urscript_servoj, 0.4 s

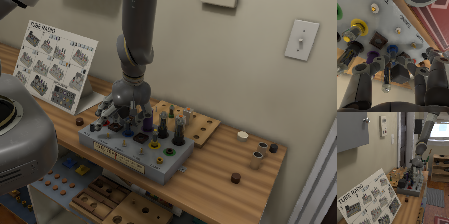R joints 10 41 27 130 -39 7 -101, 462 179 104, 9 26 -96, -84 53 7, 19, tips 0 -21 176, 30 95 176, 0 22 179, -30 99 175. Torso joints 885. Base. Camera 53 -463 610, 57 63 -52, 77 -63 7
servoj([0.1690, 0.7073, 0.4784, 2.2707, -0.6766, 0.1140, -1.7693])
rq_move(223)
set_thumb([0.000, -0.021, 0.176])
set_index([0.030, 0.095, 0.176])
set_middle([0.000, 0.022, 0.179])
set_ring([-0.030, 0.099, 0.175])
set_torso([0.885])
set_base([0.000, 0.000, 0.0000])

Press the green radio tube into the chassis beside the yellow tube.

servoj([0.2420, 0.6635, 0.5625, 2.2822, -0.6743, 0.1818, -1.7977])
rq_move(204)
set_thumb([0.000, -0.027, 0.175])
set_index([0.030, 0.117, 0.164])
set_middle([0.000, 0.026, 0.178])
set_ring([-0.030, 0.116, 0.163])
set_base([0.000, 0.000, 0.0003])
